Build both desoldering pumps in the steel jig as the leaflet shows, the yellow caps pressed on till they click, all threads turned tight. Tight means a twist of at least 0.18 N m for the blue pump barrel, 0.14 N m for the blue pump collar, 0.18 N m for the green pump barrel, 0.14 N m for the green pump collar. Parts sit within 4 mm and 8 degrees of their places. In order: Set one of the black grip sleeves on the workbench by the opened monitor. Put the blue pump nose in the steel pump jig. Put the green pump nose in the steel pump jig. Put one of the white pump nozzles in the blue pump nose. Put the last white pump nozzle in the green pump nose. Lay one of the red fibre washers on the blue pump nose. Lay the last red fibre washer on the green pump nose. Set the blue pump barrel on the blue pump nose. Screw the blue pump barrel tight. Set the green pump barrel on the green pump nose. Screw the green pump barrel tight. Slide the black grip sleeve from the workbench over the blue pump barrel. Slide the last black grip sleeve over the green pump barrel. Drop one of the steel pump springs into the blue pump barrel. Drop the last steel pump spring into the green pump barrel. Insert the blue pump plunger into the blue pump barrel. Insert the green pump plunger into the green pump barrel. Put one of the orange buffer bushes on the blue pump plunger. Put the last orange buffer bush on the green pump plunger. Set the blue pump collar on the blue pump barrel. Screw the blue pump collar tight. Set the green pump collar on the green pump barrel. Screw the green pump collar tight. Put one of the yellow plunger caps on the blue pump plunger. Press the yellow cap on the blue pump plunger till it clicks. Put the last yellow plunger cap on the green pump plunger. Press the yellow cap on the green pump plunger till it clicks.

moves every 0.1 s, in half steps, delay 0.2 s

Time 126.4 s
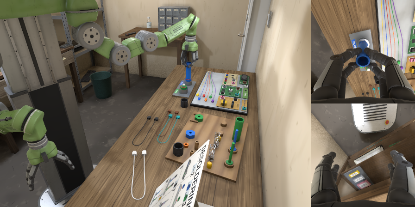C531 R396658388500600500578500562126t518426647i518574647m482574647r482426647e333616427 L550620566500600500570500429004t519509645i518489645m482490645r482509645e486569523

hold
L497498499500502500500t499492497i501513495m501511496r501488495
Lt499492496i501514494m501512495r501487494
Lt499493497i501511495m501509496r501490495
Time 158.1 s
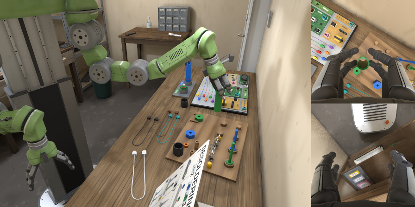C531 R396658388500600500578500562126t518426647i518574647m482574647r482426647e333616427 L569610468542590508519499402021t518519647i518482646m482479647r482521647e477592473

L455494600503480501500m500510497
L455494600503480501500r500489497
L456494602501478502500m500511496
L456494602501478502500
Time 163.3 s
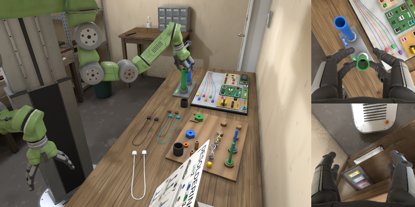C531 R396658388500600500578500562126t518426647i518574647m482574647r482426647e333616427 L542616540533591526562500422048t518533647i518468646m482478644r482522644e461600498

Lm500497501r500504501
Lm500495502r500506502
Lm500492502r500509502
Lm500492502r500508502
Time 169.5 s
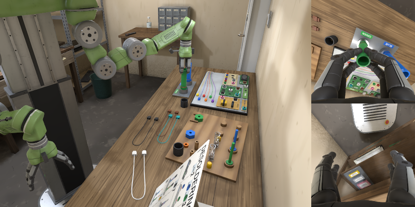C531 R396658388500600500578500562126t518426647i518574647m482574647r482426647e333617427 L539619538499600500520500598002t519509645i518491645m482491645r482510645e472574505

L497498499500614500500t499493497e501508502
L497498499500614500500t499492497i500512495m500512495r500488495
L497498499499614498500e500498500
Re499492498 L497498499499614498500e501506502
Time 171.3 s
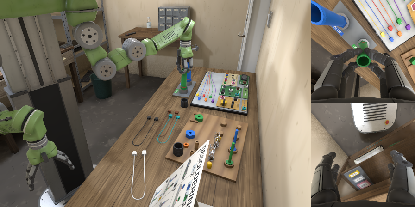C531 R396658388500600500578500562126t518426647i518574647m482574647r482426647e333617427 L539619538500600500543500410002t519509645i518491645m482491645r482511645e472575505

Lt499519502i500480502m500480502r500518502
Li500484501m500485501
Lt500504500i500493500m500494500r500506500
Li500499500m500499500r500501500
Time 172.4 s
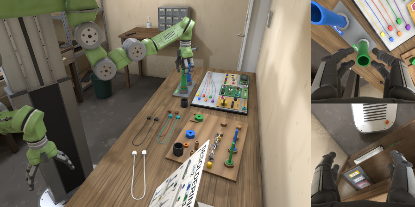C531 R396658388500600500578500562126t518426647i518574647m482574647r482426647e333617427 L539619538500600500545500411042t518529647i518471647m482471647r482529647e472575505

L499498498500400500500t500495500i500505500m500505500r500495500
L498498501500396500500i500505500m500505500r500495500e504508503
L498498501500394500500t500496499i500505499m500505499r500495499e500498500
L497498499500392500500t500491497i500512496m500512496r500488496e500496500
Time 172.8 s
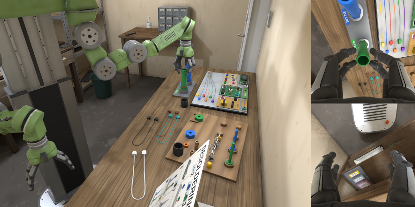C531 R396658388500600500578500562126t518426647i518574647m482574647r482426647e333617427 L539619538500600500595500468026t518520647i518478647m482478647r482522647e473578506

L497498499500392500500t501500500i500501500m500501500r500499500e502498499
L497498499500392500500t500502501
L497498499500394500500e503504501
L497500499500394500500e500498500
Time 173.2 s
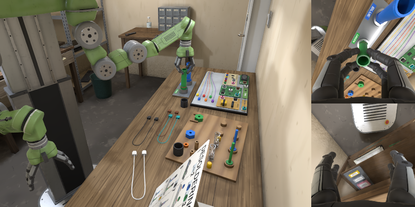C531 R396658388500600500578500562126t518426647i518574647m482574647r482426647e333616427 L539619538500600500593500536016t519516646i518484645m482484645r482516645e473579506

L497498499500394500500t500501500e500496500
L497498499500392500500e503498501
L500498500500392500500e503498501
L500498500500392500500e503500501
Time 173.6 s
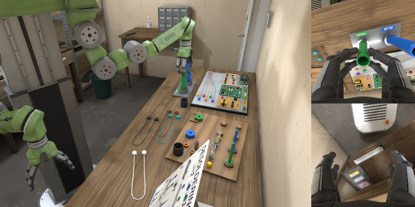C531 R396658388500600500578500562126t518426647i518574647m482574647r482426647e333616427 L539619538500600500539500592022t518519647i518481646m482480646r482519646e473578506

L497498499500392500500e501500502
L497498499500392500500e500500500
L497498499500394500500e500500500
L497498499500394500500e500500500
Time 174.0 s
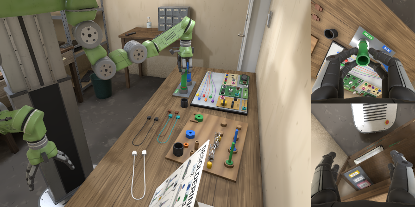C531 R396658388500600500578500562126t518426647i518574647m482574647r482426647e333616427 L539619538500600500452500588023t518520647i518481646m482480646r482519646e473578506

L497498499500392500500e500500500
L497498499499392498500e498502501
L497498499499392498500e498502501
L497498499500394500500e500500500
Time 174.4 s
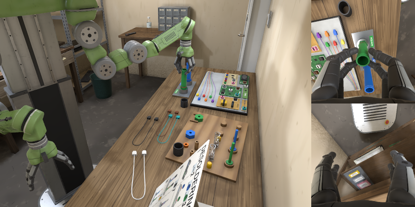C531 R396658388500600500578500562126t518426647i518574647m482574647r482426647e333616427 L539619538500600500407500536023t518520647i518481646m482480646r482519646e473578506

L498498501500394500500e500500500
L498498501500392500500e500498500
L497498499500392500500e500502500
L497498499500394500500
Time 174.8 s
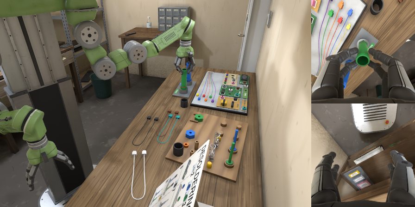C531 R396658388500600500578500562126t518426647i518574647m482574647r482426647e333616427 L539619538500600500414500449023t518520647i518481646m482480646r482519646e473578506

L497498499500396500500
L498498501502406499500
L499498498500422500500
L499498498500454500500
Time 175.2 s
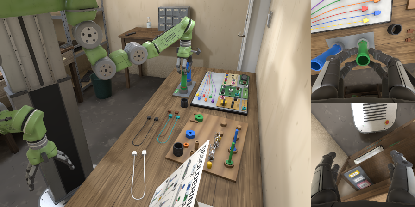C531 R396658388500600500578500562126t518426647i518574647m482574647r482426647e333616427 L539619538500600500472500404023t518520647i518481646m482480646r482519646e474582506

hold
hold
hold
Lt500495500i500505500m500505500r500495500
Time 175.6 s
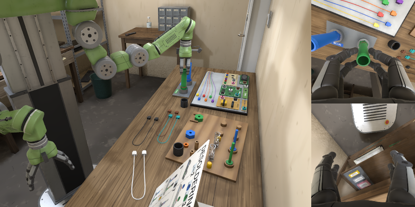C531 R396658388500600500578500562126t518426647i518574647m482574647r482426647e333616427 L539619538500600500492500400023t518520647i518481646m482480646r482519646e474583506

hold
Lt500495500i500505500m500505500r500495500
Lt500495500i500505500m500505500r500495500
Lt500497499i500504499m500504499r500496499
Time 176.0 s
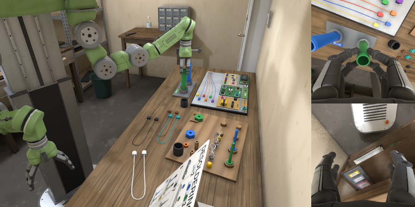C531 R396658388500600500578500562126t518426647i518574647m482574647r482426647e333616427 L539619538500600500492500400014t518515647i518485647m482485647r482515647e474583506

Lt500491496i500513495m500513495r500487495
Lt500486493i500520490m500521490r500480490
L497498499t500485493i500522489m500522489r500478489
L497498499499516498500
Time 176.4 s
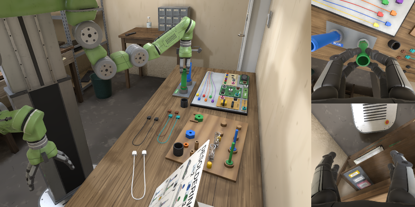C531 R396658388500600500578500562126t518426647i518574647m482574647r482426647e333616427 L539619538500600500492500400004t519510645i518490645m482490645r482510645e474583506

Re500502500 L497498499499546498500e495488498
L497500499500576500500i500519490
L497500499500596500500m500518491r500481490
L497498499500606500500t499489494
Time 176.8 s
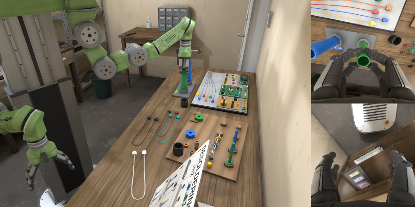C531 R396658388500600500578500562126t518426647i518574647m482574647r482426647e333616427 L539619538500600500453500412002t519509645i518491645m482491645r482510645e473581506

L497498499500608500500
Re500502500 L497498499500608500500e494474497
L497498499500608500500
L497498499500608500500e498494501
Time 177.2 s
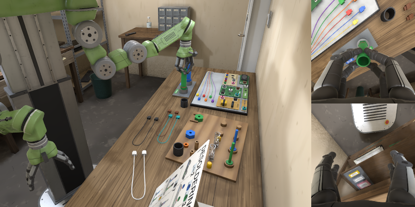C531 R396658389500600500578500562126t518426647i518574647m482574647r482426647e333617427 L539619538500600500404500473002t519509645i518491645m482491645r482510645e472576505

L497498499500608500500
L500498500500608500500e501500502
L500498500500608500500e503502501
L497498499500608500500e501502502
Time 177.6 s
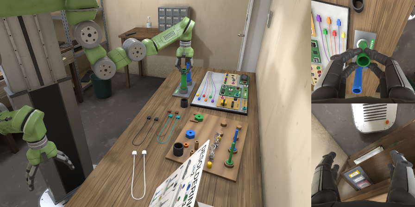C531 R396658388500600500578500562126t518426647i518574647m482574647r482426647e333617427 L539619538500600500409500542002t519509644i518491645m482491645r482510645e472575505

L497498499500610500500
L497498499500610500500e501496502
L497498499500608500500e503502501
L497498499500608500500e503502501
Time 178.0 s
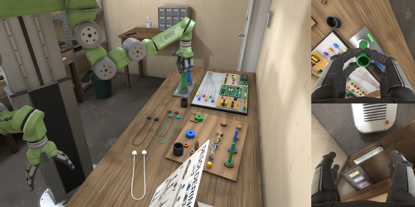C531 R396658388500600500578500562126t518426647i518574647m482574647r482426647e333617427 L539619538500600500468500595002t519509644i518491645m482491645r482510645e472575505

L497498499500608500500e503498501
L497498499500608500500e502500499
L497498499500610500500e502502499
L497498499500610500500e500500500
